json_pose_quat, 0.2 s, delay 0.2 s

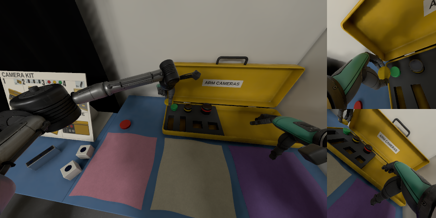R 438 -287 868, 21 5 -98, 96 15 21, 96, tips 15 -12 123, 21 106 124, 4 106 125, -13 107 122, -28 104 102. L 629 57 854, -1 -1 -100, -96 -26 1, 39, tips 15 -19 125, 24 -73 126, 6 -73 125, -10 -42 56, -22 -41 51. Base. Head 8 30. Camera 190 13 1208, 72 12 -69, 14 -99 -3
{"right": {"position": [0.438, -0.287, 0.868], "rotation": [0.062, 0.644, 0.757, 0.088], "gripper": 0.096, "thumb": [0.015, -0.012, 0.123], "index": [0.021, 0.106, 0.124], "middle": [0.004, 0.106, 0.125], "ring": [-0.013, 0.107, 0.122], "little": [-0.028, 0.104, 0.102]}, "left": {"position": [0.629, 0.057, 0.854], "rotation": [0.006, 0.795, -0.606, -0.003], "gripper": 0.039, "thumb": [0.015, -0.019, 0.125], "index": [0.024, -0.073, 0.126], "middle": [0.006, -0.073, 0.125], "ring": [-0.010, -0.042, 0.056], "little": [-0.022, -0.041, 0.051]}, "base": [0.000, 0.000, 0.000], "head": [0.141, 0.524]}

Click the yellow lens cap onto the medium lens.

{"left": {"position": [0.629, -0.016, 0.854], "rotation": [0.011, 0.794, -0.608, -0.010], "gripper": 0.024, "thumb": [0.017, -0.037, 0.121], "index": [0.023, -0.064, 0.124], "middle": [0.006, -0.065, 0.123], "ring": [-0.010, -0.041, 0.057], "little": [-0.021, -0.040, 0.052]}, "head": [0.140, 0.525]}
